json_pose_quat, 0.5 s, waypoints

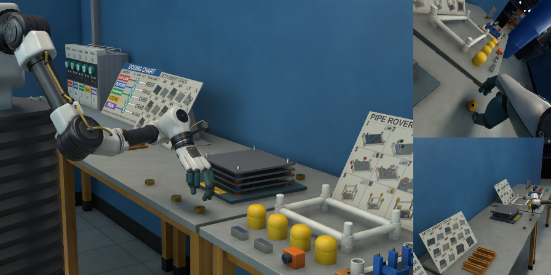R 315 -543 60, 0 0 -100, -23 -97 0, 48, tips 15 15 124, 24 78 125, 7 79 125, -10 40 66, -21 39 60. Base. Camera -978 -1677 615, 74 63 -22, 65 -76 0
{"arm": {"position": [0.315, -0.543, 0.060], "rotation": [0.001, 0.994, -0.114, 0.000], "gripper": 0.048, "thumb": [0.015, 0.015, 0.124], "index": [0.024, 0.078, 0.125], "middle": [0.007, 0.079, 0.125], "ring": [-0.010, 0.040, 0.066], "little": [-0.021, 0.039, 0.060]}, "base": [0.000, 0.000, 0.000]}

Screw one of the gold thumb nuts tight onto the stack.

{"arm": {"position": [0.314, -0.543, 0.015], "thumb": [0.015, 0.016, 0.124], "ring": [-0.010, 0.040, 0.067]}}
